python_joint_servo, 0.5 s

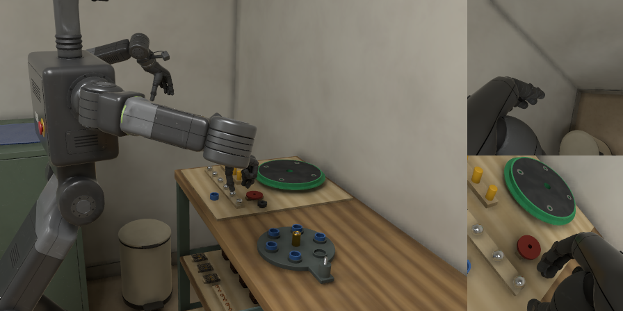R joints 83 58 -102 129 -142 63 -107, 406 -176 88, 1 1 -100, 98 22 1, 36, tips 15 21 125, 23 72 125, 6 72 126, -10 40 66, -22 39 59. L joints 32 80 -18 123 56 -92 64, 400 428 224, 0 0 -100, -85 -53 0, 96, tips 15 12 123, 21 -106 124, 4 -106 125, -13 -107 122, -28 -104 102. Torso joints 355. Base. Camera -252 -1316 668, 46 82 -35, 88 -48 3
right.servo_j([1.450, 1.016, -1.785, 2.254, -2.475, 1.092, -1.863])
right.gripper.move(0.036)
right.move_thumb(0.015, 0.021, 0.125)
right.move_index(0.023, 0.072, 0.125)
right.move_middle(0.006, 0.072, 0.126)
right.move_ring(-0.010, 0.040, 0.066)
right.move_little(-0.022, 0.039, 0.059)
left.servo_j([0.560, 1.397, -0.309, 2.150, 0.981, -1.598, 1.114])
left.gripper.move(0.096)
left.move_thumb(0.015, 0.012, 0.123)
left.move_index(0.021, -0.106, 0.124)
left.move_middle(0.004, -0.106, 0.125)
left.move_ring(-0.013, -0.107, 0.122)
left.move_little(-0.028, -0.104, 0.102)
torso.move(0.355)
base.move(0.000, 0.000, 0.000)

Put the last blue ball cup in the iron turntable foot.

right.servo_j([1.463, 0.836, -1.837, 2.232, -2.440, 0.969, -2.043])
right.move_ring(-0.010, 0.040, 0.065)
right.move_little(-0.021, 0.039, 0.060)
left.servo_j([0.558, 1.398, -0.309, 2.150, 0.981, -1.597, 1.115])
